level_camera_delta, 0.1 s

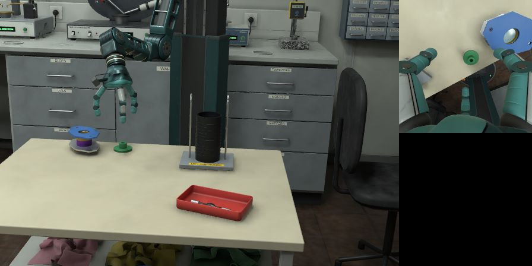R -253 460 1661, 1 100 0, -35 0 94, 120, tips 0 -69 152, 59 34 153, -59 34 153. Base. Camera 602, 1 30 95, 100 -3 0

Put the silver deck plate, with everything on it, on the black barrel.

R447512512500513501501t500500500i501501500m499500500 B500500500
